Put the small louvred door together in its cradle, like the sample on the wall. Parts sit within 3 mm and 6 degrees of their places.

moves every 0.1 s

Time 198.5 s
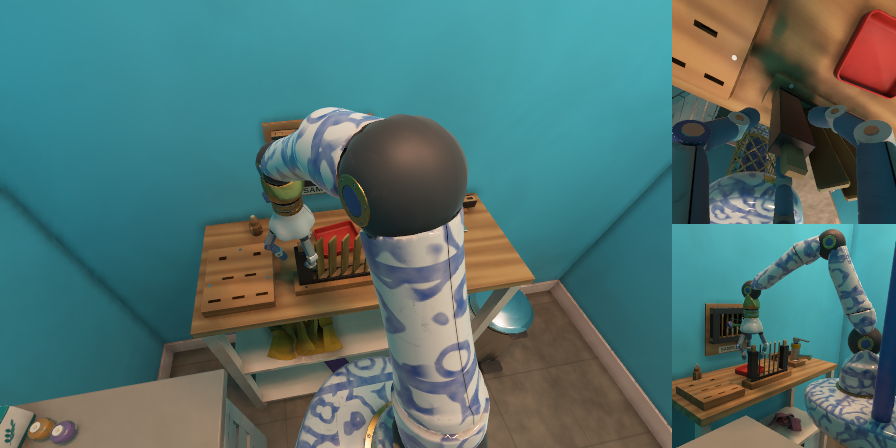C549 R481643354505600500598495518054t500465647i531517647m470518646e515540295

hold
R500493500t500496500i503502500m497502500
R500486500
R500481500t500496500i503502500
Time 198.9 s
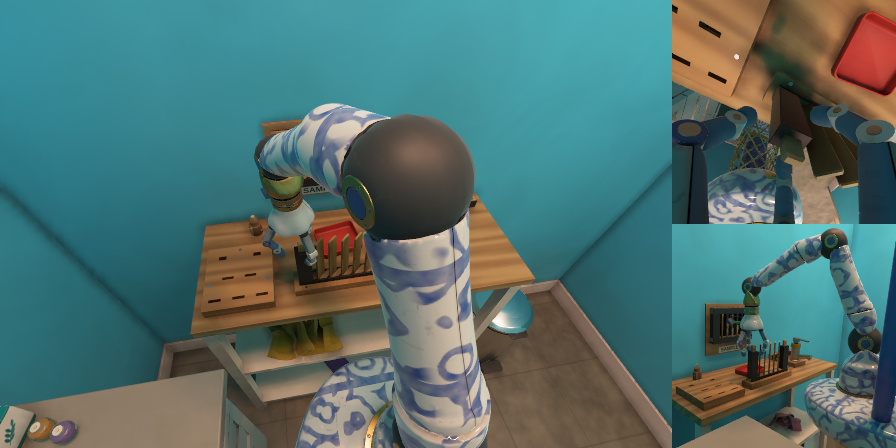C549 R480639354505600500598496518059t500462647i533518647m467519646e515539294

R500477500
R500474500
R500473500
R500477500
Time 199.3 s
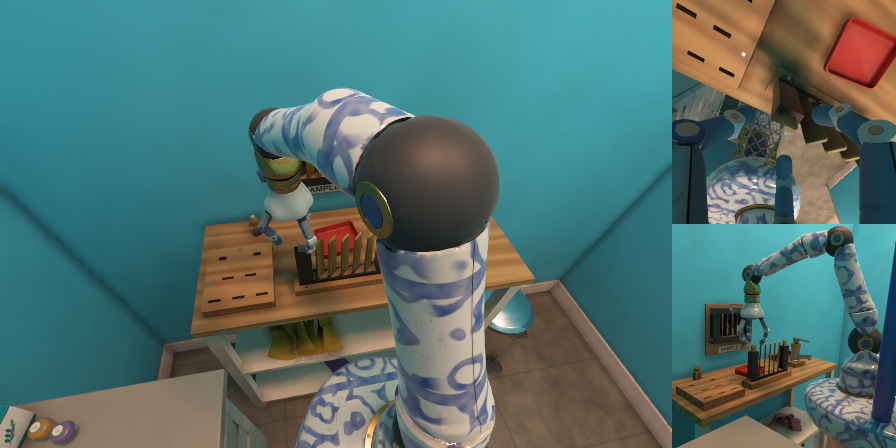C549 R480628354505600500598496518062t500461647i534519647m467519646e518538290

R501482500500501499500
R500490500
R500497500500500500500
hold
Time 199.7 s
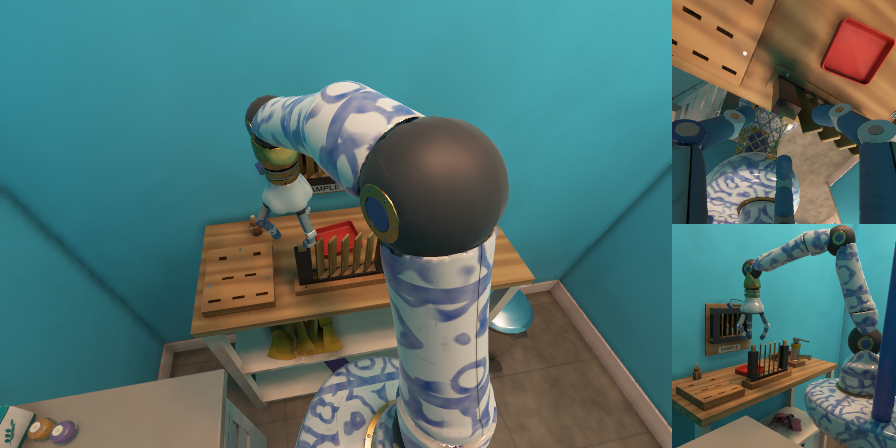C549 R481624354505600500598495517062t500461647i534519647m467519646e519537289

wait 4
R500501499
hold
R500500500
hold
hold
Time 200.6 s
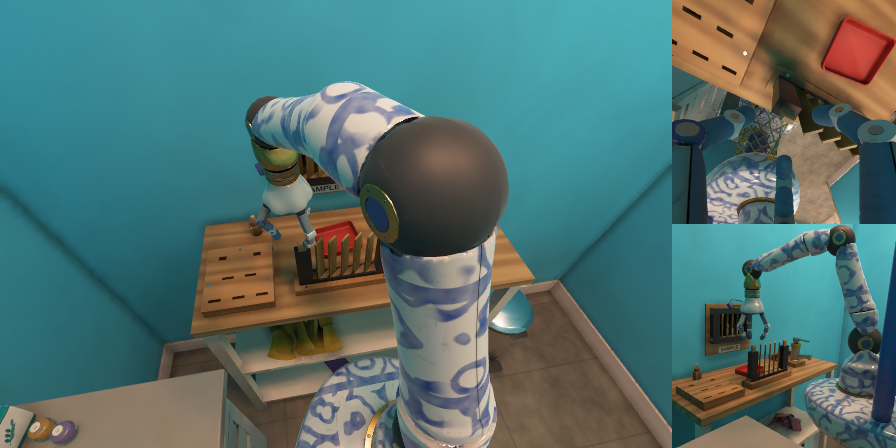C549 R480625354505600500598495517062t500461647i534519647m467519646e519537289

B500496500
B500486500
B500473500
B500462500
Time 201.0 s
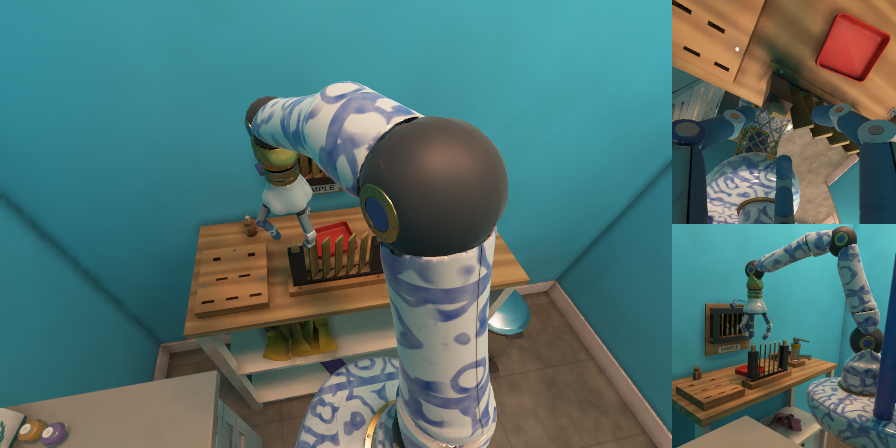C549 R481625354505600500598495517062t500461647i534519647m467519646e519537289

B500456500
B500455500
B499459500
B499468500
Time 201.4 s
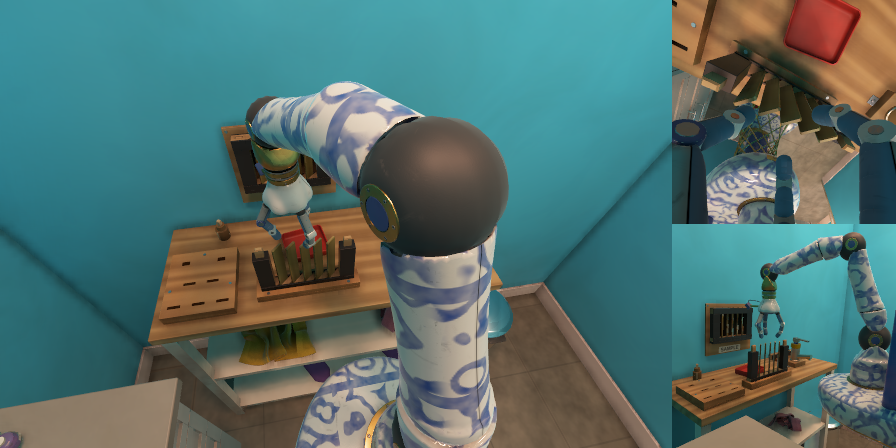C549 R480625354505600500598495517062t500461647i534519647m467519646e518537289

B500481500
hold
hold
hold
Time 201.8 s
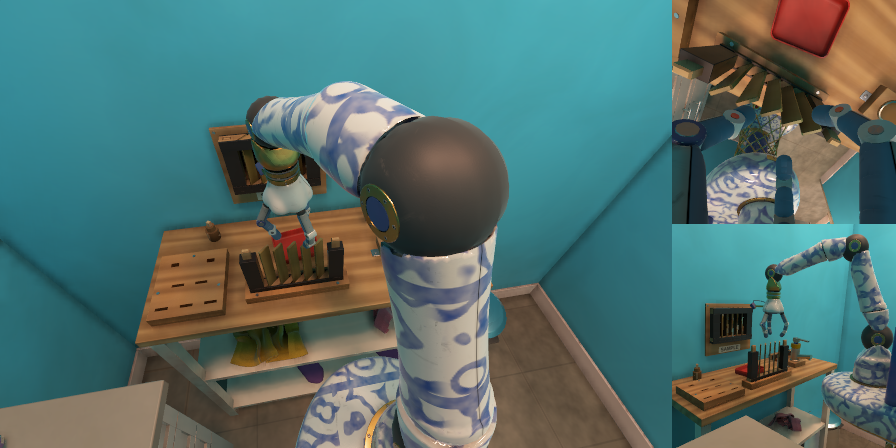C549 R481625354505600500598495517062t500461647i534519647m467519646e519537289

hold
hold
hold
R505500505500497500500
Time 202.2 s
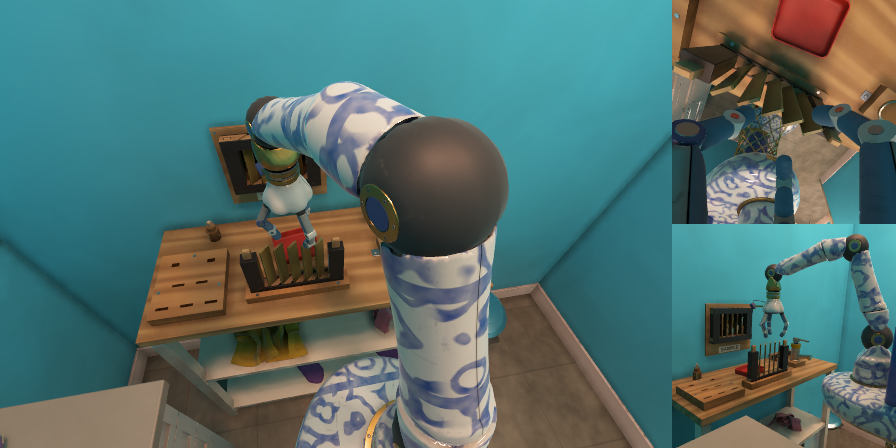C549 R481625354505600500598495517062t500461647i534519647m467519646e519537289

R513500511500492500500
R523500521501485500500
R532499529501479499500
R540499535501474499500
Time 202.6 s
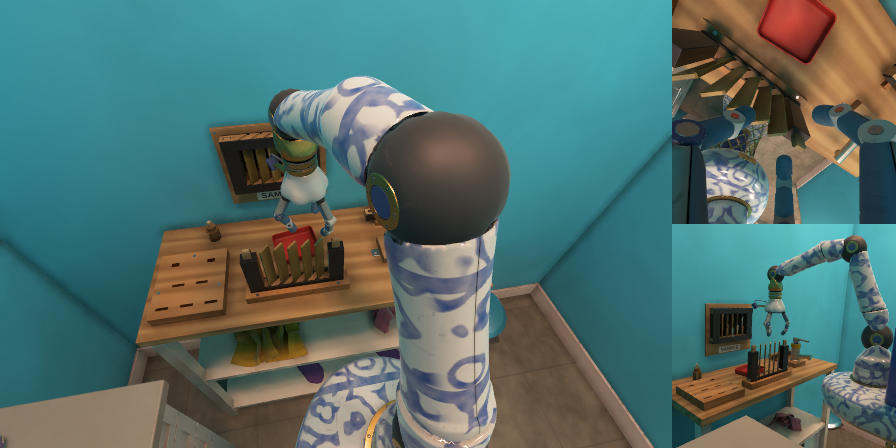C549 R490625363505600502592495538062t500461647i534519647m467519646e520538292

R543500539501472499500
R544500540501471499500
R544500540501471499500
R545500539502471499500
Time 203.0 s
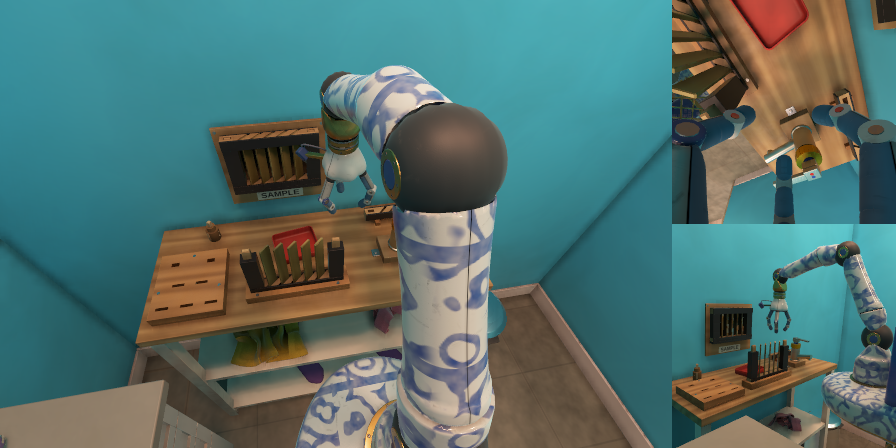C549 R509625381504600505567494574062t500461647i534519647m467519646e524541302

R545500539502471499500
R544500539502471499500
R543500540502471499500
R544500539502471499500
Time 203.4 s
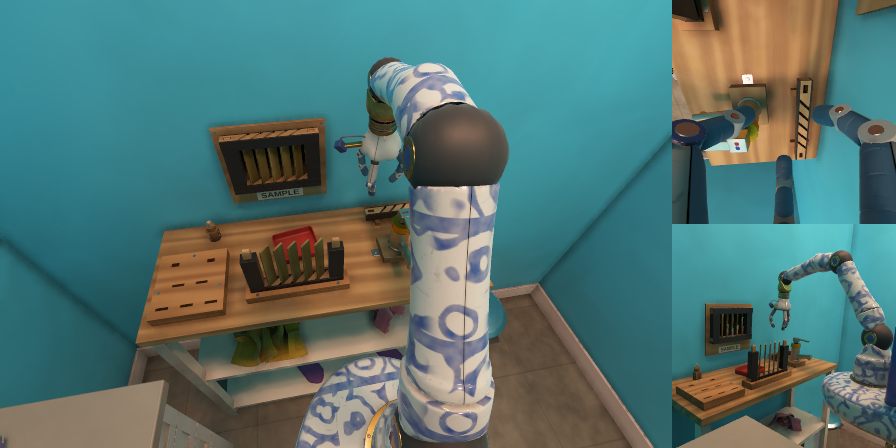C549 R528625399501600508529492595062t500461647i534519647m467519646e532548314

R543501538501471499500
R539504535501474499500
R534510531502477499500
R526522524502484499500
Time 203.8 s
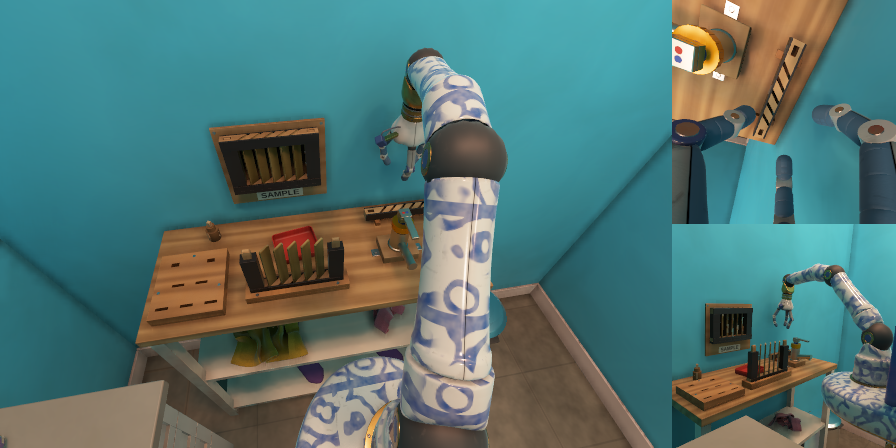C549 R544626413499600509494491599062t500461647i534519647m467519646e541561327

R518534517501492499500
R509542509
R503545503
R500545500501500500500
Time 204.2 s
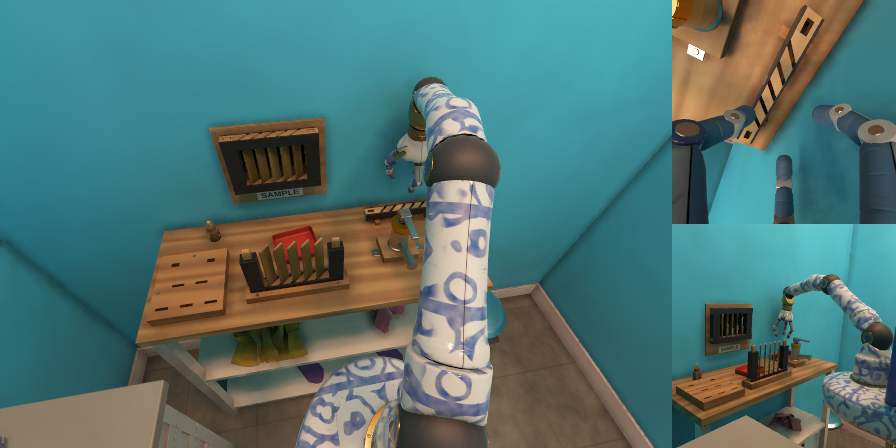C549 R551644419498600510482490598062t500461647i534519647m467519646e545569333

R500542500
R500532500
R500521499
R499510499
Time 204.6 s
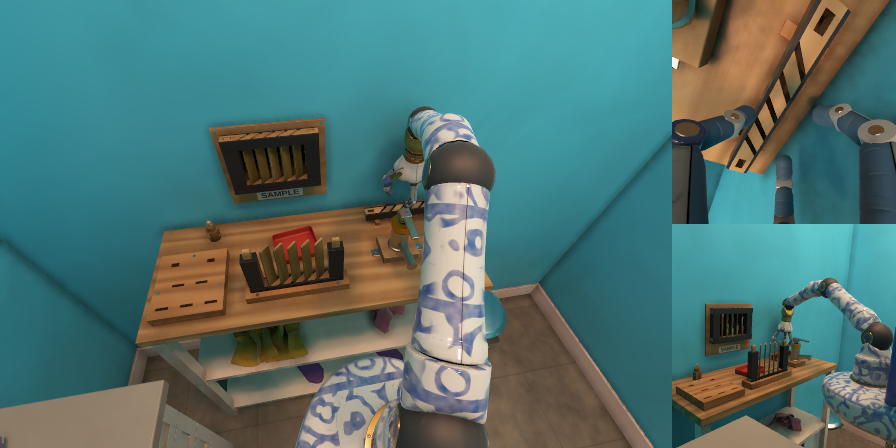C549 R551659419498599510482490598062t500461647i534519647m467519646e545572336

hold
R500500500
hold
R500500500499500500500
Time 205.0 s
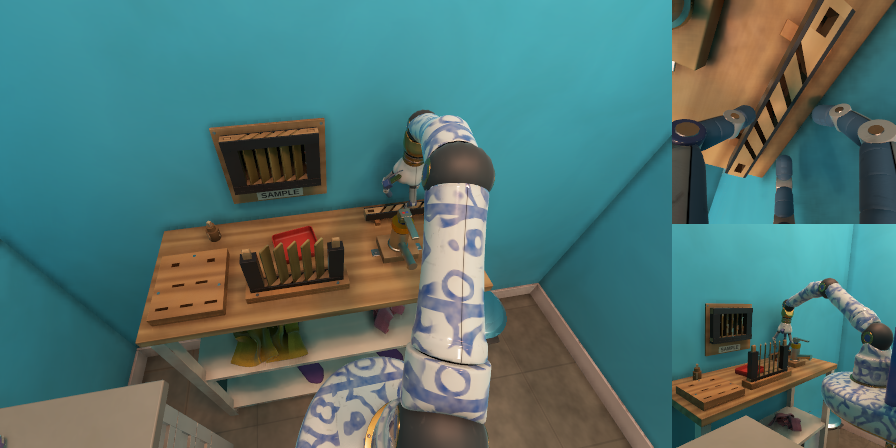C549 R550660419498599510482490598062t500461647i534519647m467519646e545572336

R500502498497499499500
R500506497496499499500
R500513497496500500500
R500518498498500500500
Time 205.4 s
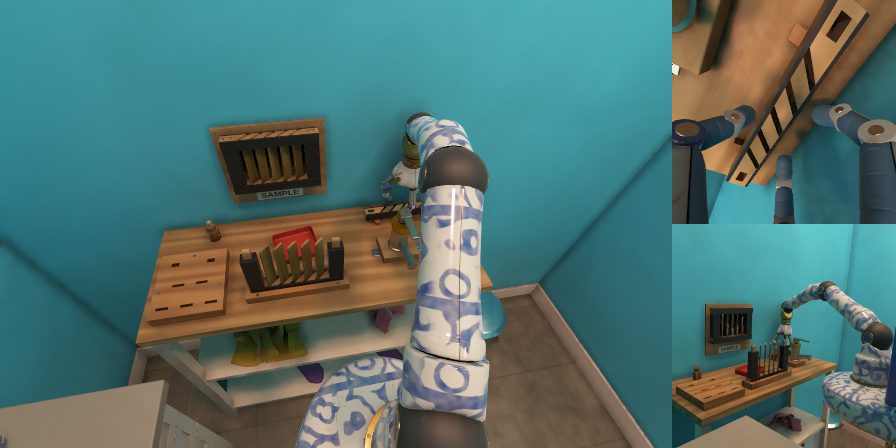C549 R551664418499600505481495598062t500461647i534519647m467519646e545576338

R500517499
R500513499
hold
R500502500
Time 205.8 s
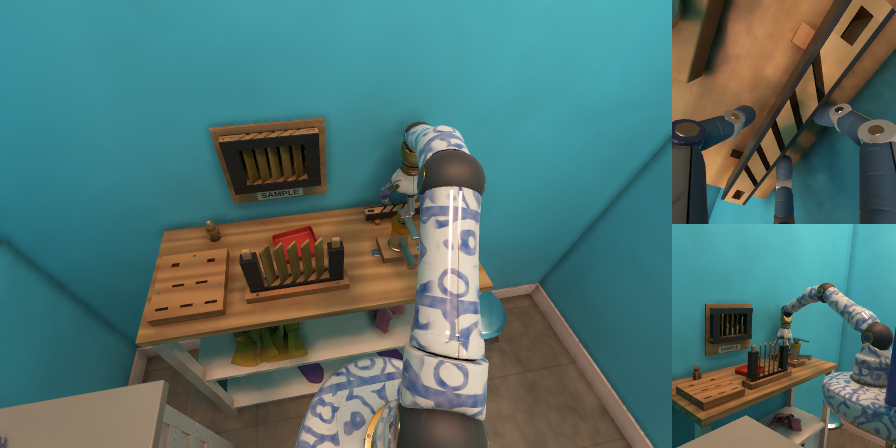C549 R551669418499600505481495598062t500461647i534519647m467519646e545578339

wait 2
Rt500503500i497499500m502499500
Rt500509500i492496500m507496500
Rt500512500i489494500m510494500
Rt500511500m510494500
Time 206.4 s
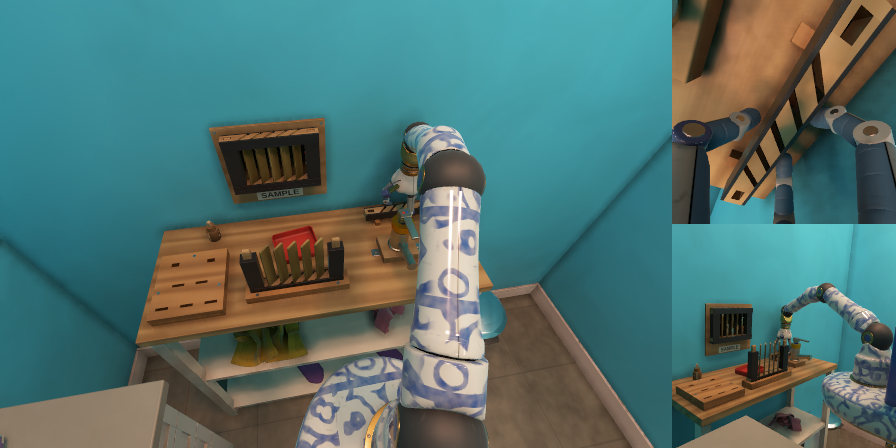C549 R551669418499600505481495598049t500468647i528516647m472517646e545578339

Rt500504499i495497499m504497499
Rt500506498i493495497m506496498
Rt500506497m506496497
Rt500508497i492494497m507495497
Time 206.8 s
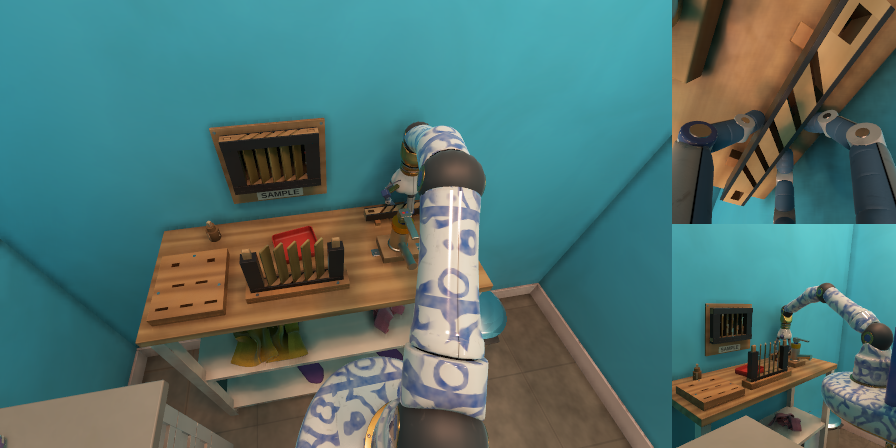C549 R551669418499600505481495598039t500471647i522514646m478514646e545578339

R500499500i494495498m505495498
Rt500508498m503495499
Ri498495499
Ri497495499m503496499
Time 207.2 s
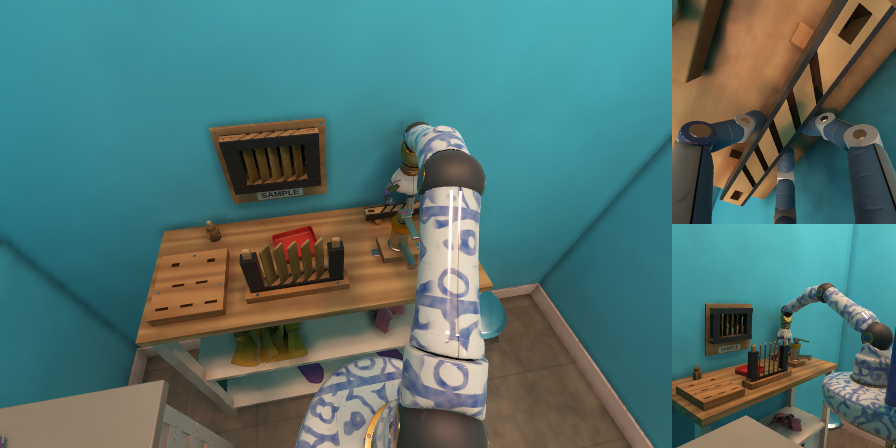C549 R551669418499600505481495598035t500471647i519514645m480514645e545578339

hold
R500497500
R500492500
R500485500
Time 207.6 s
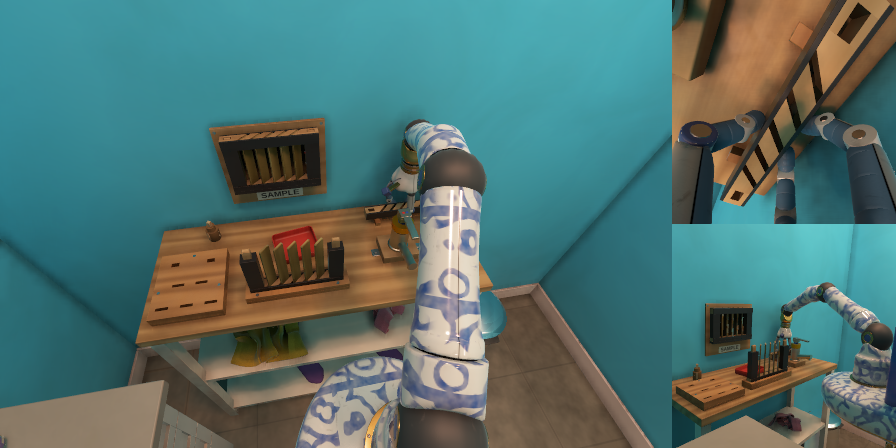C549 R551667418499600505481495598035t500471647i519514646m480514645e545577339

R500477500
R500469500
R500462499
R500455500
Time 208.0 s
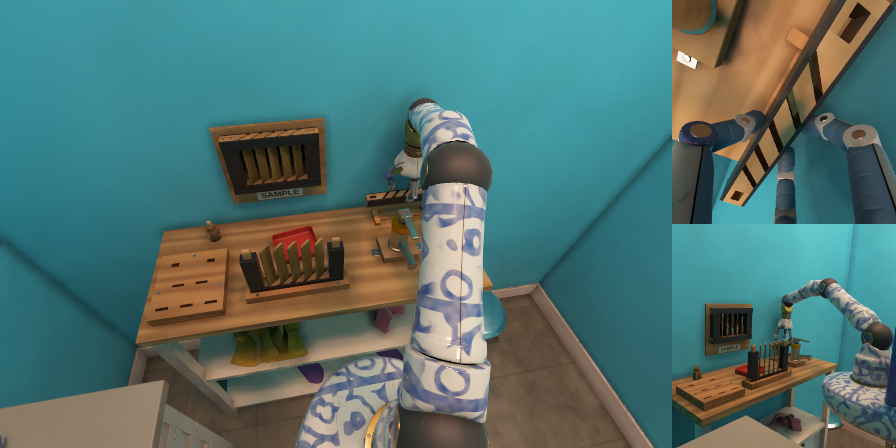C549 R551652418499600505481495598035t500471647i519514646m480514645e544572336

R500453500
R500454500
R499456499
R496460497
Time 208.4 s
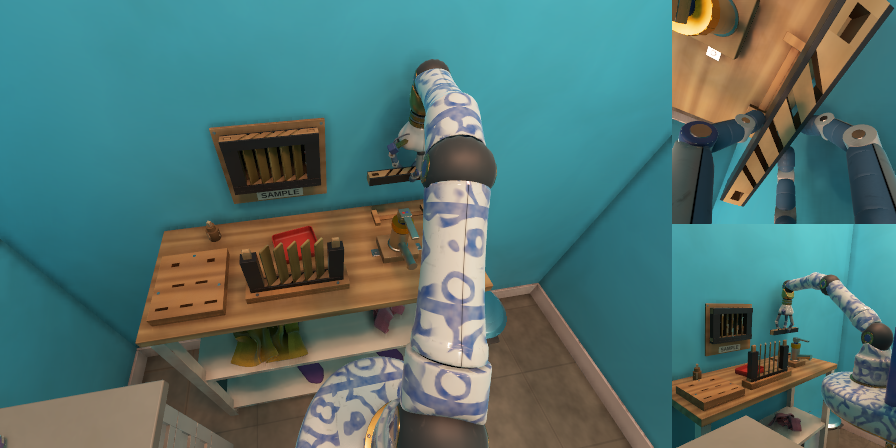C549 R550632418499600505481495598035t500471647i519514646m480514645e544569334

R492466494499500499500
R485474490
R477483485
R470491480
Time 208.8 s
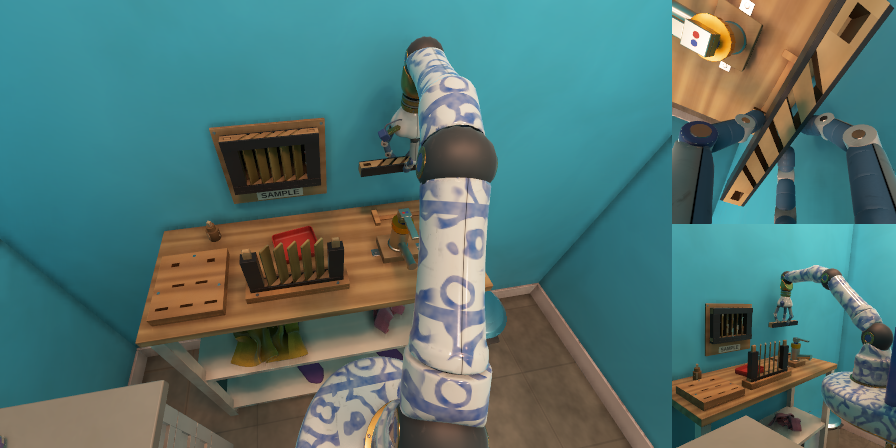C549 R542622412500600505481495598035t500471647i519514646m480514645e540563329

R465497475499500500500i497495498m502495499
R460500473
R457500471499500500500
R456500470
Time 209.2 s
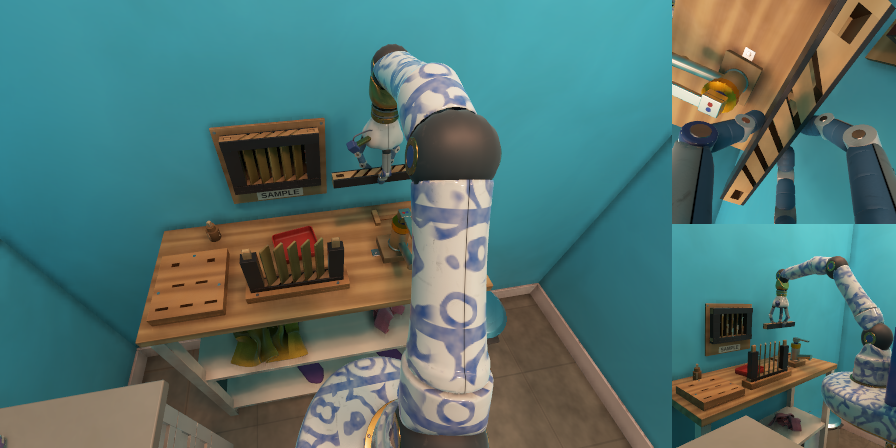C549 R524622400501600504481496598035t500471647i518514645m480514645e533551318

R456500470499500500500
R456500470
R455500469498500500500
R455500469
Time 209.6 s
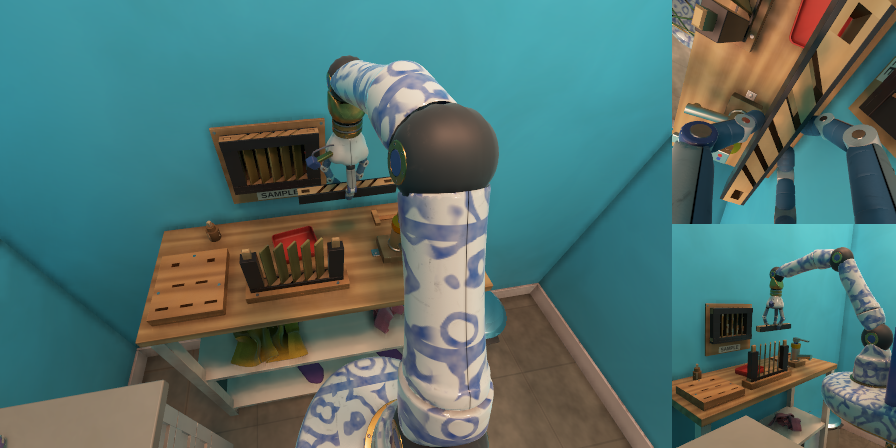C549 R505622386501600503481498598035t500471647i518514645m480514645e527545309

R456500470
R456500470
R456500470499500500500
R459501472
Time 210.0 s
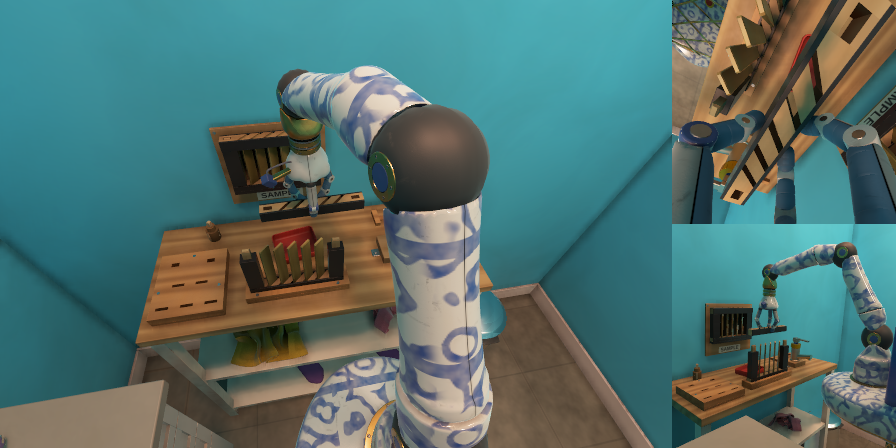C549 R485623372502600502481498598035t500471647i518514645m480514645e521542302

R465501476
R474502482
R483502489
R490501494
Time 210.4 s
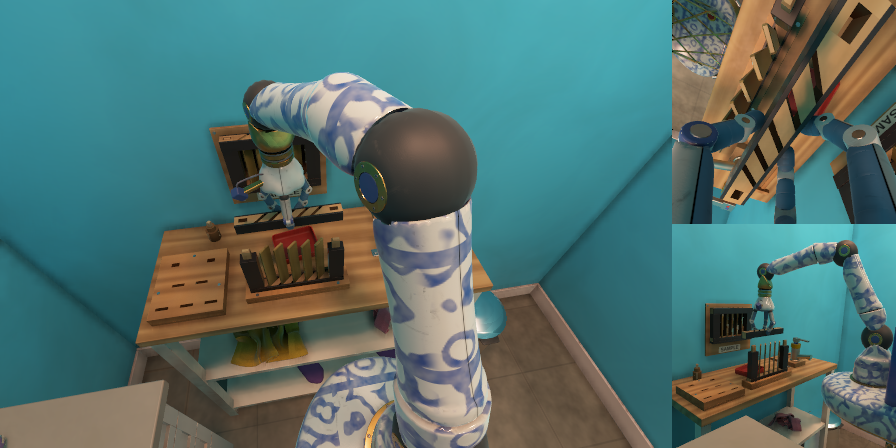C549 R475624365502600502481499598035t500471647i518514645m480514645e518541299

R496500497499500501500
hold
Ri498495498m502494498
hold
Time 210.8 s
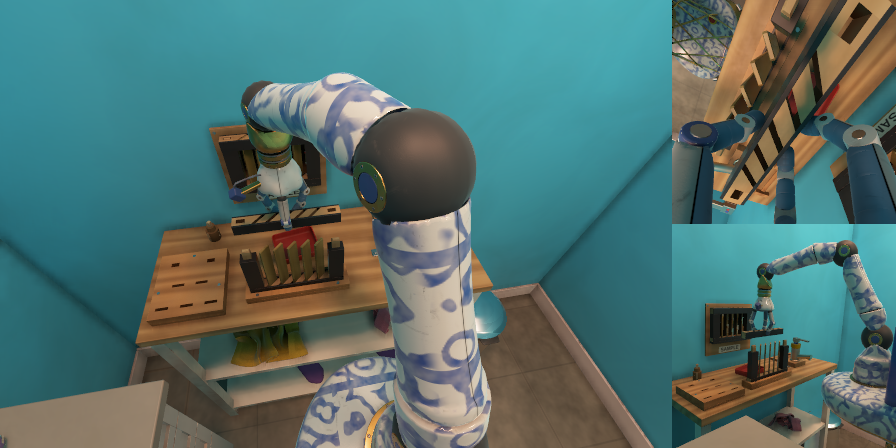C549 R475624365501600501481499598035t500471647i518514645m480513645e518541299

hold
hold
hold
R501501497
R502502493
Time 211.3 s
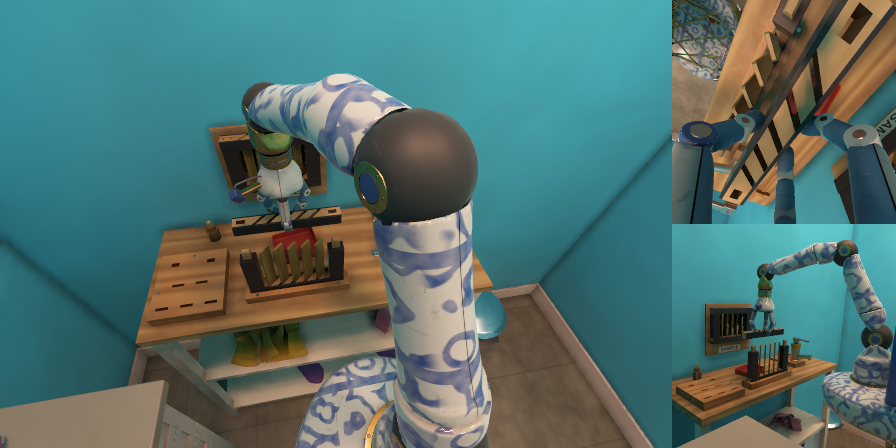C549 R475624364501600501481499598034t500471647i518513645m480513645e518541298

R502502489
R503503487499500500500
R503503487i499495499
R503503488499500500500
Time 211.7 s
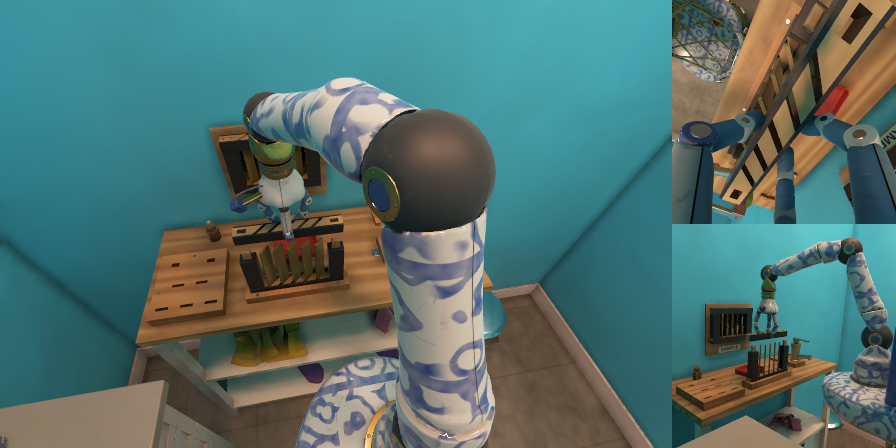C549 R476626358501600500481500598034t500471647i518513645m480513645e519539295

R503503489
R502503491
R501502494
R501503496499500500500
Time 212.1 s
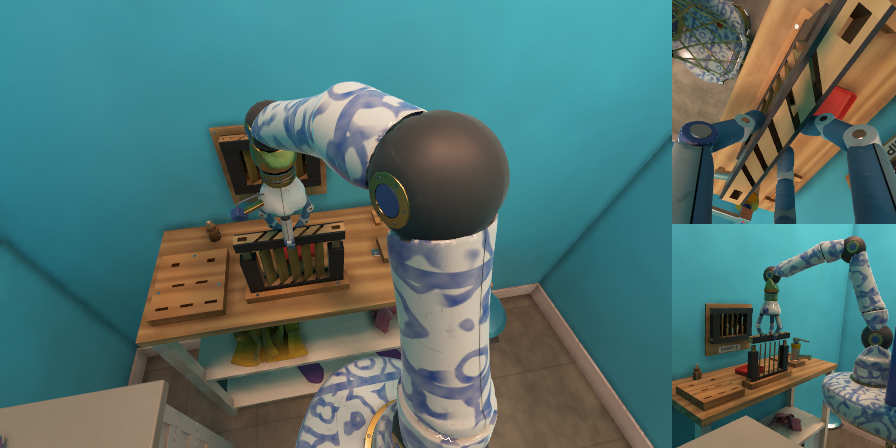C549 R477627355501600500481500598035t500471647i519513645m480513645e520538292

R500504498
R500504500
R500504500
R500504500
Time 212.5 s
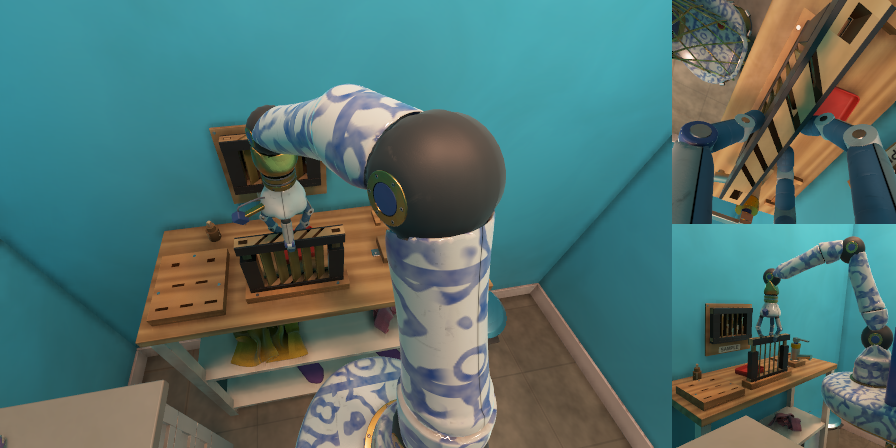C549 R477629355501600499481501598035t500471647i519513645m480513645e520538293

R500504500
R500503500
hold
hold
hold
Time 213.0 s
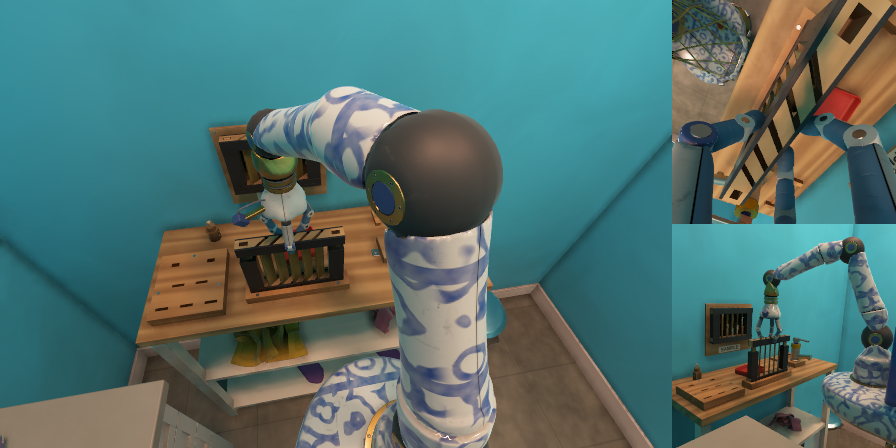C549 R477630355501600499481501598035t500471647i519513645m480513645e520538293

R500502500
R500504500t500509497i500494499m501495499
R500506500
R501507500
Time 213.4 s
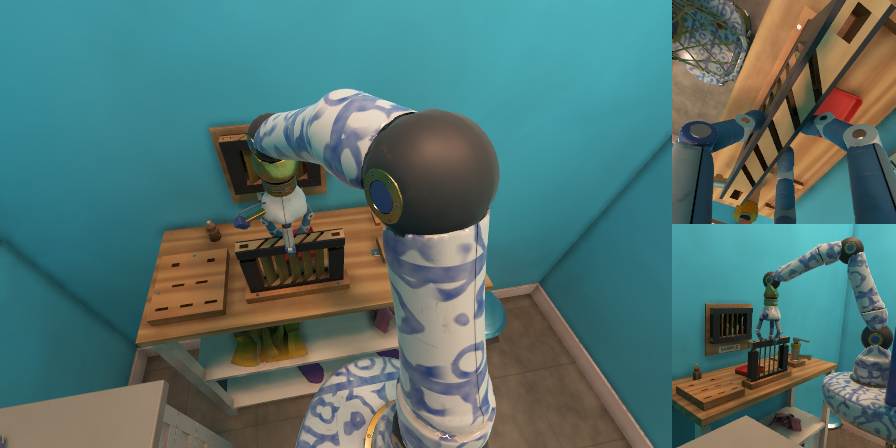C549 R477633355501600499481501598035t500471647i519513645m480513645e520539294

R501507500501499500500
R500507500
R500506500
R500505500
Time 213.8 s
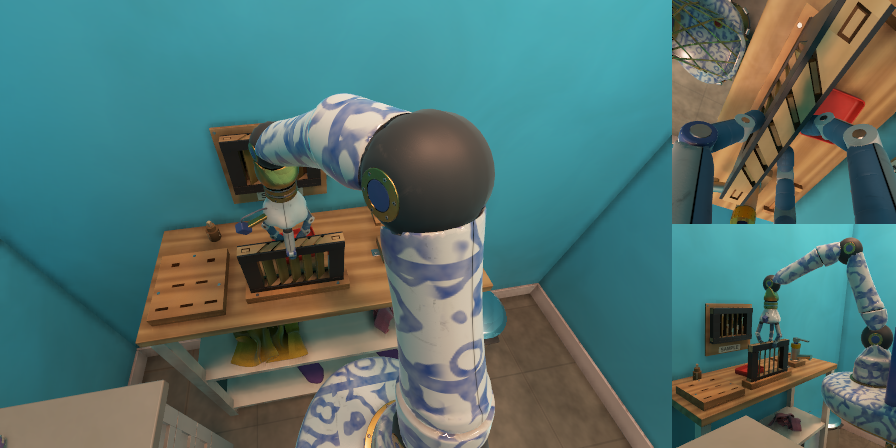C549 R477636355501600500480500598035t500471647i519513645m480513645e519539295

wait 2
R500501500
hold
Rt500507497i500496499m501496499
Rt500502499i500499500m500499500
Rt500499500i501500500m499500500
Rt500499500i501501500m499501500
Rt500498500i502501500m498501500
Rt500498500i503501500m497501500
Rt500495500i508503501m494503501
